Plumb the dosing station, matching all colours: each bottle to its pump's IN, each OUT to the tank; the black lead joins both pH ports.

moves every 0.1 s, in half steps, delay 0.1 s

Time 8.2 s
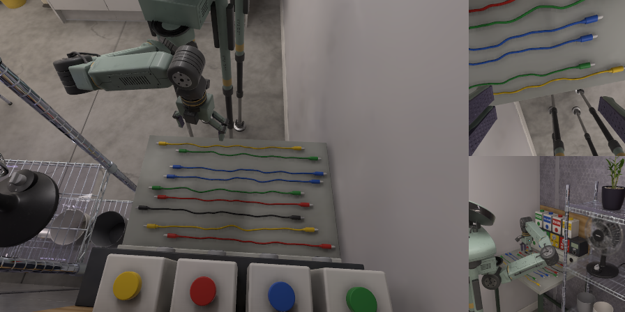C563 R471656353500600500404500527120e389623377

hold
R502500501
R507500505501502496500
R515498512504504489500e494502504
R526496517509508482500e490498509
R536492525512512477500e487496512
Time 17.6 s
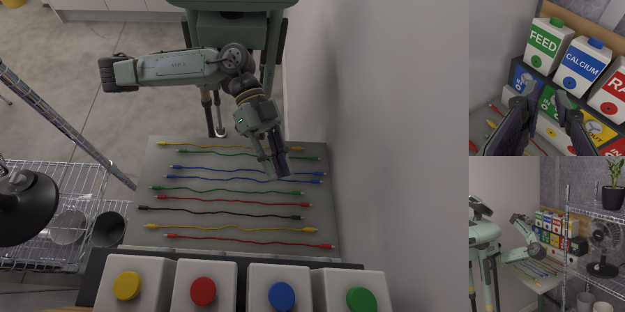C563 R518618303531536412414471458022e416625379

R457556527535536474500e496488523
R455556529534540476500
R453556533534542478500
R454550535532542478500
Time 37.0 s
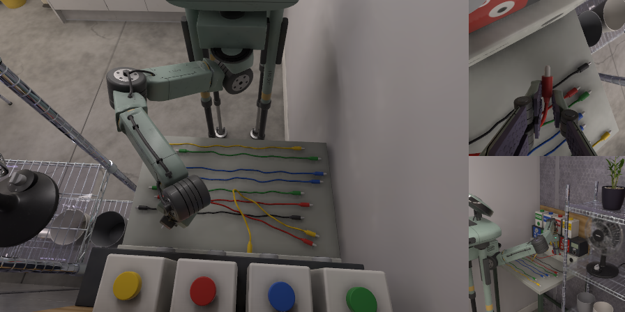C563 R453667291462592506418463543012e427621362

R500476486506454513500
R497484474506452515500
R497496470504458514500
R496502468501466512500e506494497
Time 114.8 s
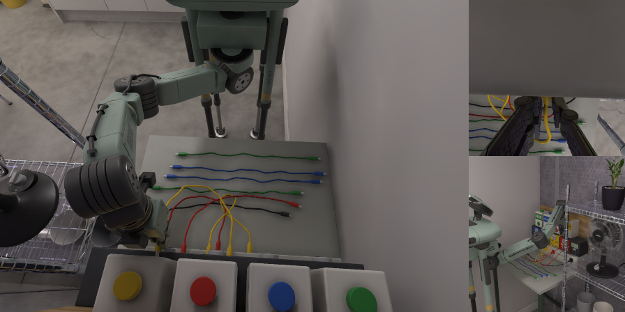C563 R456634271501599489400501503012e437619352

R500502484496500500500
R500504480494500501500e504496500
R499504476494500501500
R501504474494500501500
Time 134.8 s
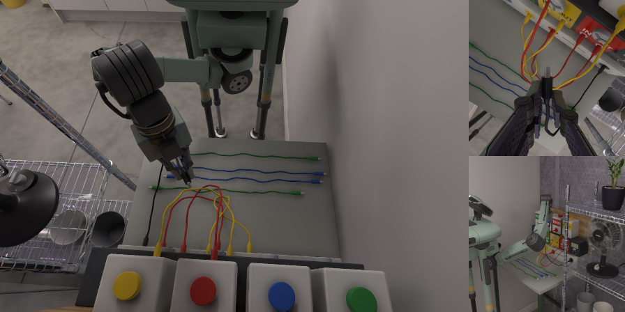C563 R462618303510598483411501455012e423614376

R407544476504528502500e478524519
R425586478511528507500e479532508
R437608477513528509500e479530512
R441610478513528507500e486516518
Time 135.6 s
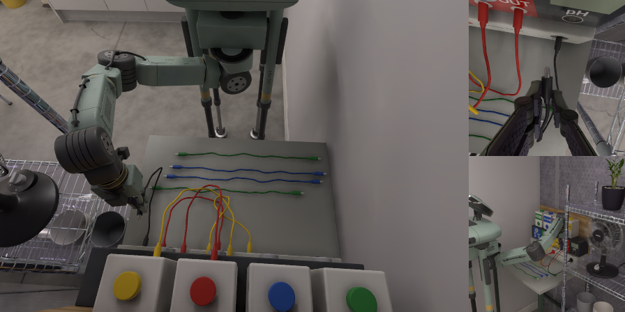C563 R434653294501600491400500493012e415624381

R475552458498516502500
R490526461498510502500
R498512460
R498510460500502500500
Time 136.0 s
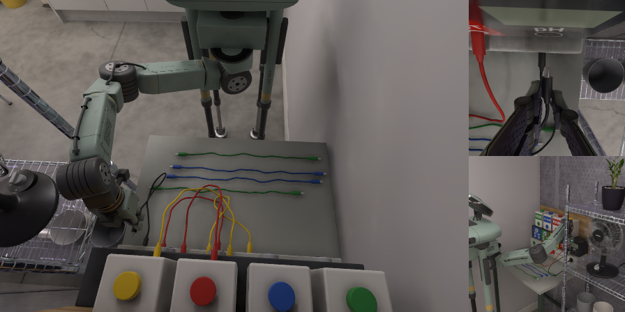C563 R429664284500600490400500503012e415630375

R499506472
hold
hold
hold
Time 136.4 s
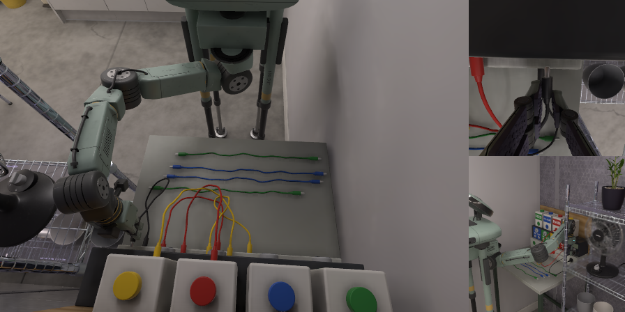C563 R429664281500600490400500504012e417631372

hold
R501500490
R500500482500502500500
R500500480
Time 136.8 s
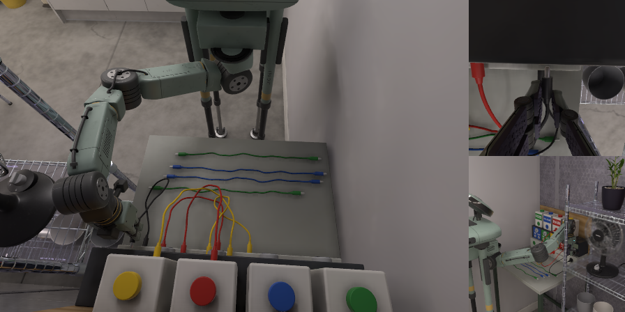C563 R429664279500600490400500504012e418631370

R500500484498500502500
R500500486e507494493
R500500484496500500500e505494493
R500500478494500501500
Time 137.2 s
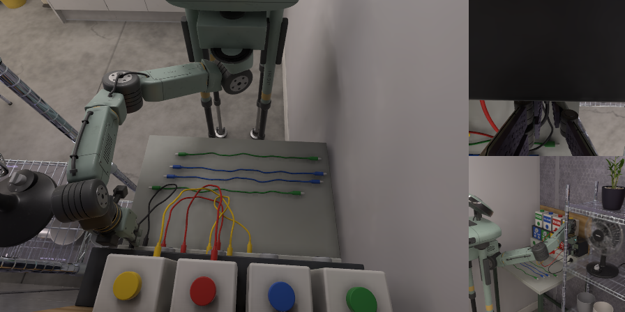C563 R429665276499599490400500504012e419630368

R501502474492500501500
R503502473
R503502472
R503504475
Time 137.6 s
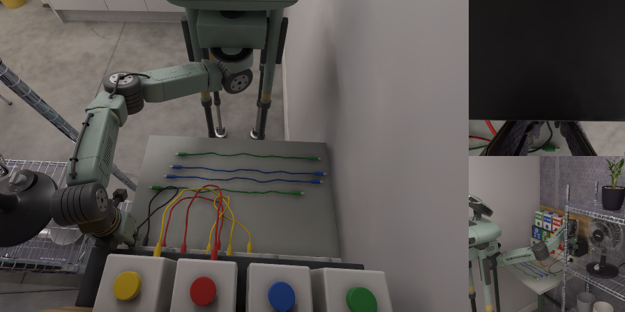C563 R429665274499599490400499505012e420631366

R504504477
R501502490494500499500
R498500502498500498500
R498498504500500500500
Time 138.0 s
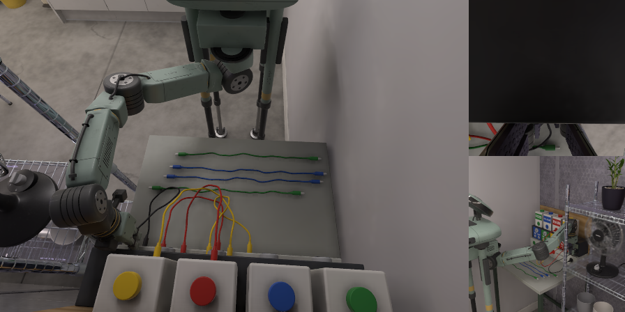C563 R429665274499599490400500505012e420631366

hold
hold
R500498502500500500510
hold
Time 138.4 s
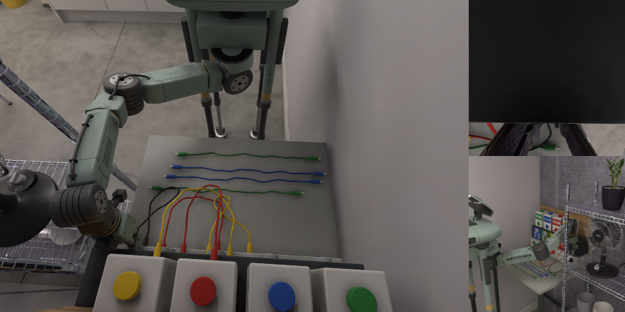C563 R429665274499599490400499505012e420631366

hold
hold
R500498504
R502486520500496500500
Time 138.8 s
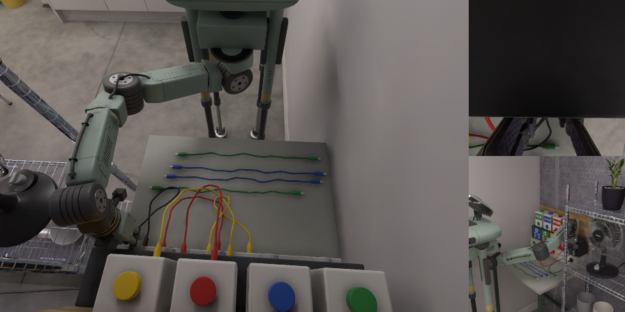C563 R429664274499599490400499505022e420631366

R505470542500492498500e486484536
R510458569500484498500e476480559
R517452585500476500500e475482567
R534434573500472500500e489472547
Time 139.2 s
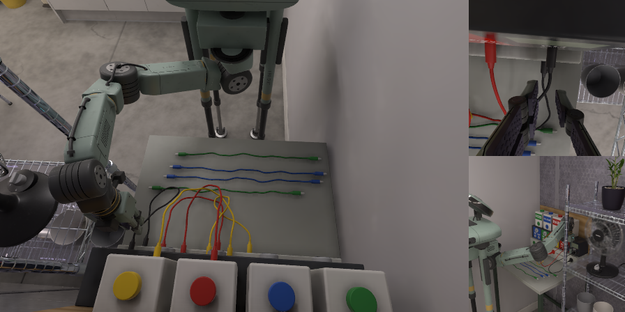C563 R431658285500599489400500496022e417628374

R554416552502470500500e506464521
R564406531502468500500e521458494
R566404517500468498500e528456481
R570402512498470496500e532456478
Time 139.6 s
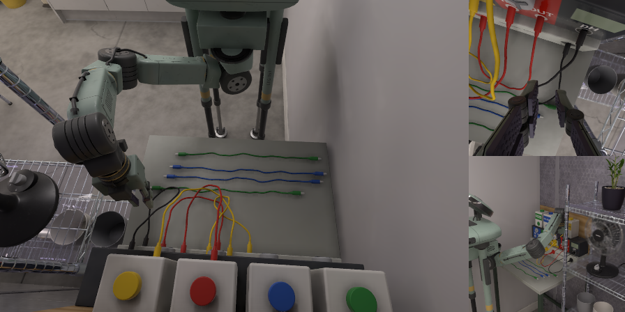C563 R444637295503599489404500471022e419618379

R570404512494470497500e530460483
R578412514489468495500e527466487
R586428517489470493500e523474487
R599468519498470498500e522484479
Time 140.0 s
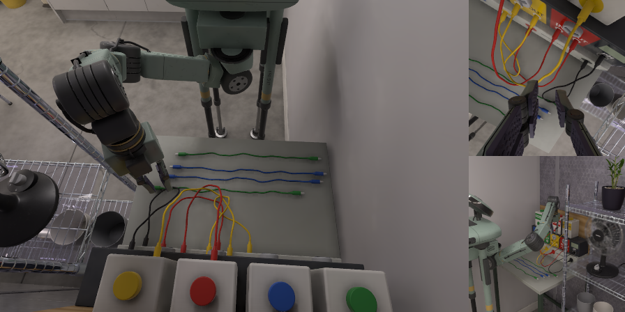C563 R458620298508598484412500453022e423612376

R607504520505470506500e525490467
R611530520509470507500e524496461
R609540522509470505500e524502459
R609546522506470501500e522510459
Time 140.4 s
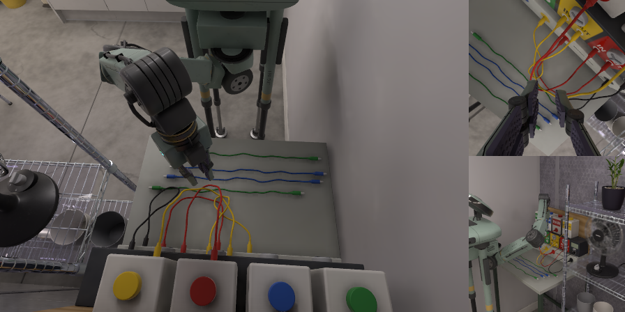C563 R481621303508599489425499434022e428609370

R605548521502470500500e518514462
R605552521502470498500e520516460
R605558521500470498500e521520455
R599560519500470498500e523522455
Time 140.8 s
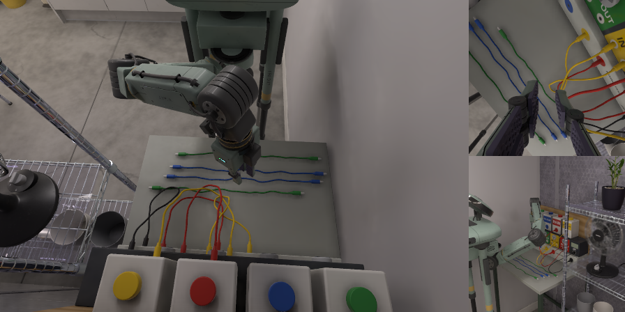C563 R503632307509599493441500419022e433612362

R599566519500468498500e529522453
R591572518500470498500e529526453
R584580517500470498500e527534453
R580588515500470498500e529538453
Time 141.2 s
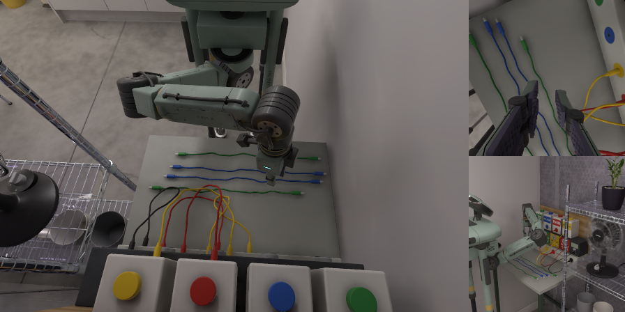C563 R524647311511599495461499408022e439616352

R576590514500470498500e531538454
R576592516500470498500e537540452
R572586514500472498500e539540455
R560578512500474498500e534536464
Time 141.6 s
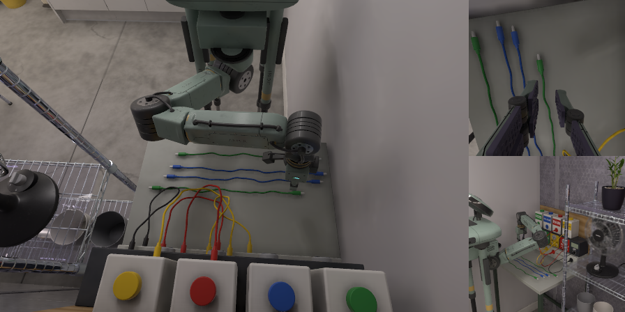C563 R542668315512599498484500401022e449626339

R545570509500478498500
R525550503500486498500
R510536501500492498500
R500516500
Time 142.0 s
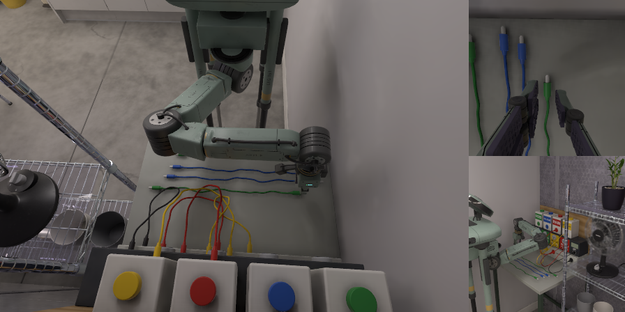C563 R549679316513599499496500400022e453631335

R498506500
hold
hold
hold
R486520500
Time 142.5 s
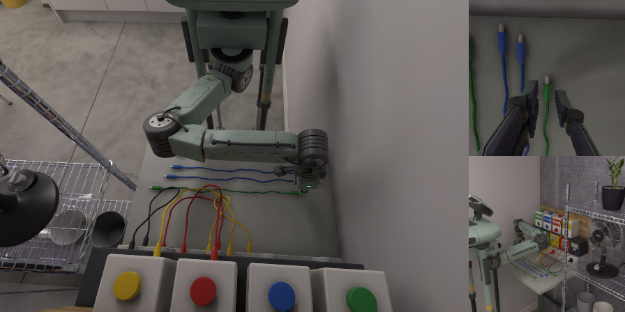C563 R548681316513599499496500400022e453633335

R472540501
R472548501e475524509
R482544500e483518506
R492538501e490512503
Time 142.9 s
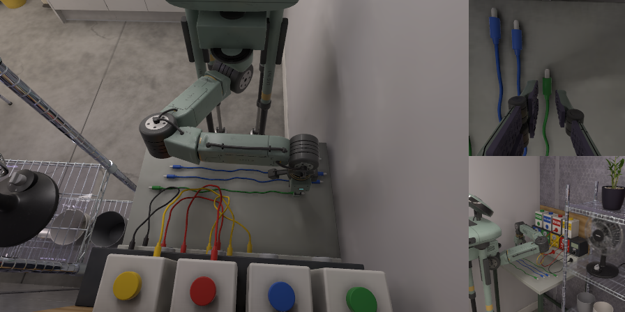C563 R544688316513599499496500400022e448637336

R496530500
R500514500
R500504500
R500502500502500500478
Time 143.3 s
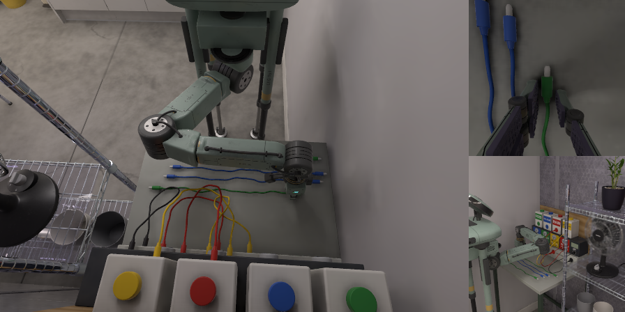C563 R543694316513599499496500400022e447639336

hold
R500502500500500500500
hold
hold
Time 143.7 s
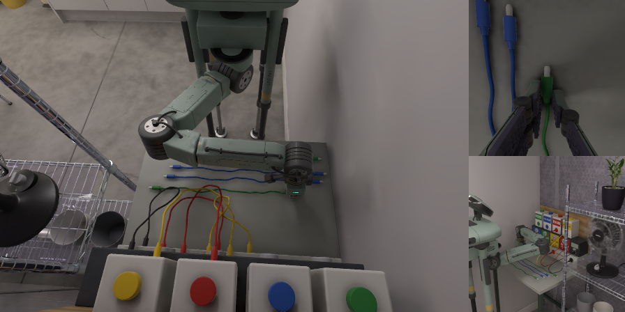C563 R543694316513599500496500400014e447639336

hold
hold
hold
hold
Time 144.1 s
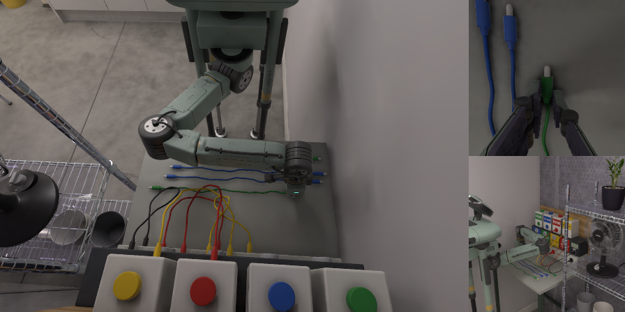C563 R543694316513599500496500400013e447639336

hold
R500474500498504500500
R500450498498508500500
R500444498496514500500
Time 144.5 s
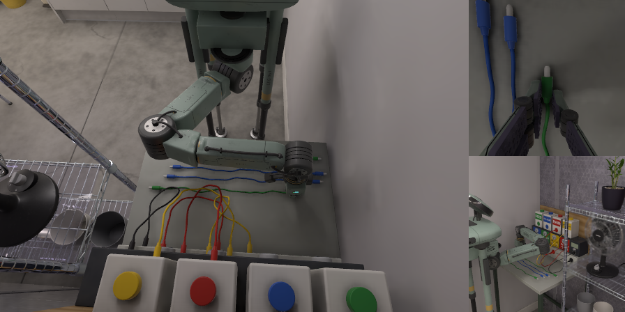C563 R543692316513599499495500400012e447638336

R500456498492522503500
R495448492488534503500e502442518
R488432483486544504500e504450516
R481424474485552506500e509462509
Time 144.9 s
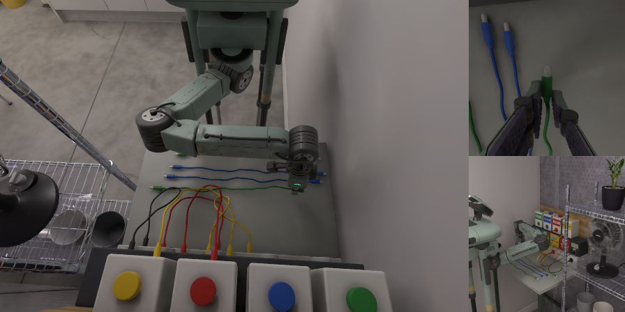C563 R543681315511599492479494402012e448629339

R476426468483554508500
R474428465485554510500e521454510
R472428463485554512500e527464503
R468434461487554513500
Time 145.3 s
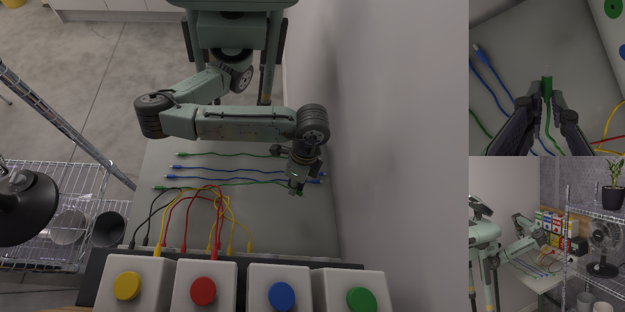C563 R537663308498597477440480422012e452619341

R465436456485554514500
R460448452488552515500
R458462448490550515500
R463480454493540513500
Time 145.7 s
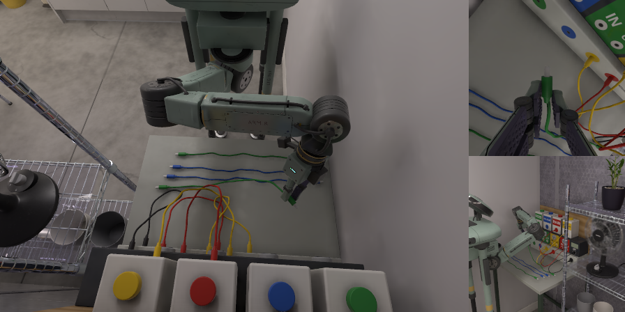C563 R530651300481594473420469449012e457611343

R470494461495532511500e520482502
R465510458493534509500e518490498
R460522448493542509500e519500490
R460532450495544511500
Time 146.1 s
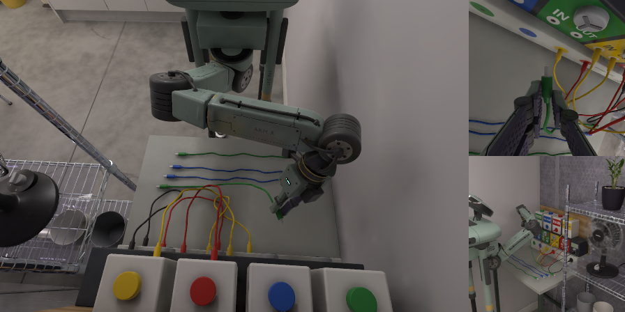C563 R523649291466591476412460475012e462607343

R469538459497538510500
R474540467499528510500
R477542470503520510500
R479540472503510508500
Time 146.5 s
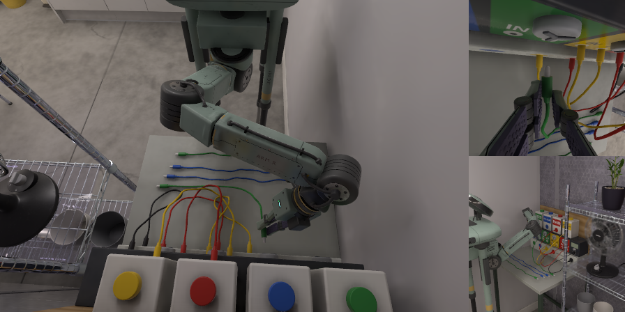C563 R515658281453587487412453502012e469611337

R481540474
R488524483
hold
hold
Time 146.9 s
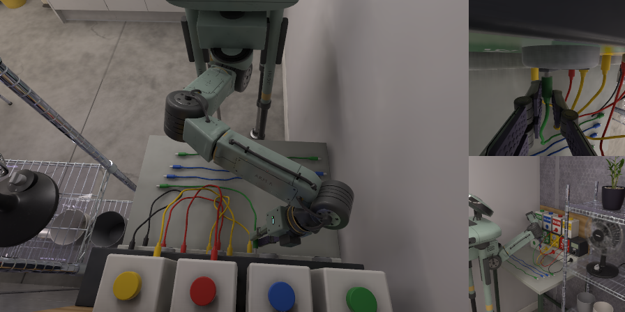C563 R511664276450586490413450504012e469615335

R502498500500500502500
hold
R500500500
R500500498
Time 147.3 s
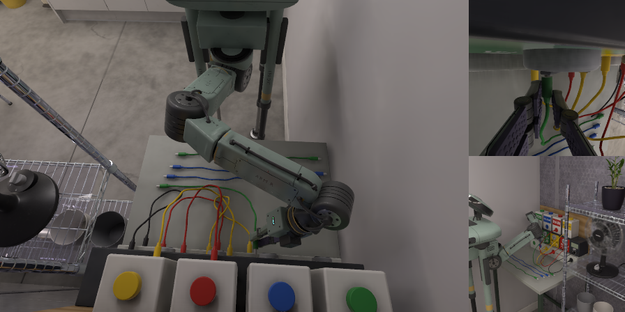C563 R512664276450586490414450504012e469615335

R499502490e504496502
R500502482
R500500482
R500500486498498498500
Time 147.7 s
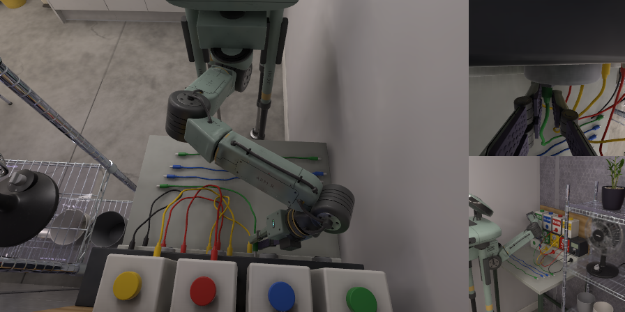C563 R512664274450586490414450504012e470614335

R498500486
R498500484498498500500
R498502478496498500500
R495504474492498501500
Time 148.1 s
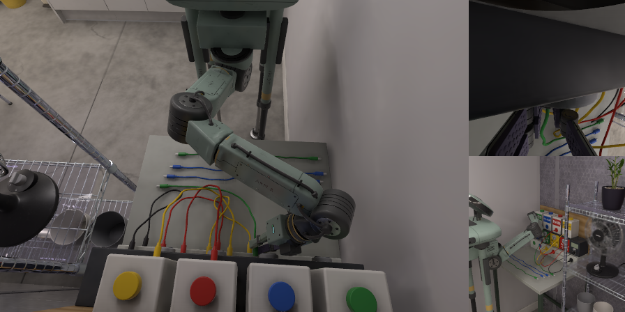C563 R511664271450586489413450504012e471616334

R493504473
R493504469
hold
hold
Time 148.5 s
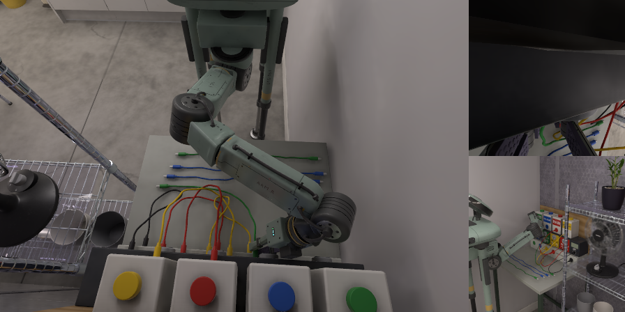C563 R511665270450586487413450503012e471616334

R497500488500502500500
R500498500502504500500
R502498504504506500500
hold
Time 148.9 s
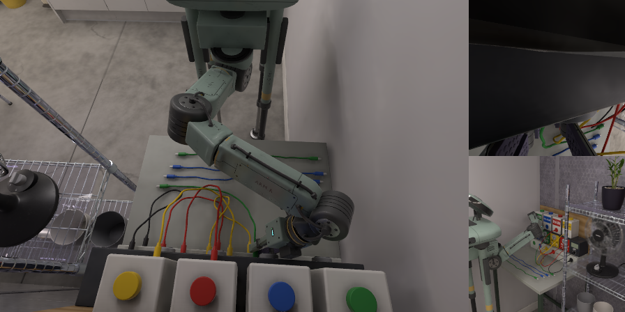C563 R511665270451586486413451503012e471616334

hold
hold
R497502494498498502500
R494502487494496503500
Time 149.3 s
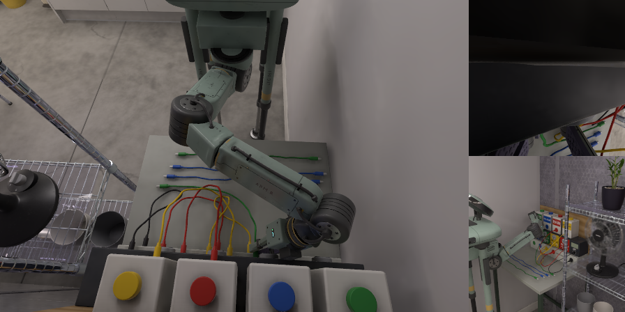C563 R511665269451586488413451504012e471616333

R492504479e500496502
R491504473
hold
R493504477
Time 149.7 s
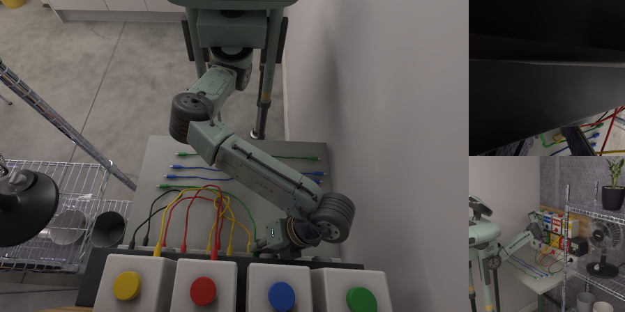C563 R511665269451586487413451503012e472616334

R497502490498502502500
R500500502500504502500
R500500504
R500500504502502502500
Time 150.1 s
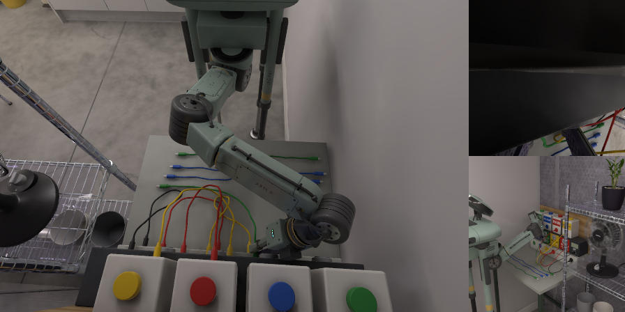C563 R511665269451586488413451504012e471616334

hold
hold
R500500502502502502510
R500500504502502502509
hold
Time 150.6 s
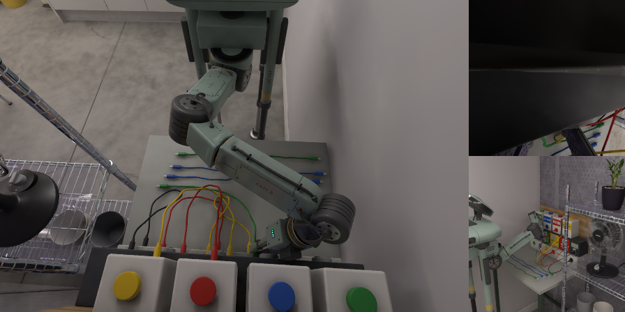C563 R511664269450586488413451504017e472616334

hold
hold
hold
R505492508496500496500
R513476523489498487500
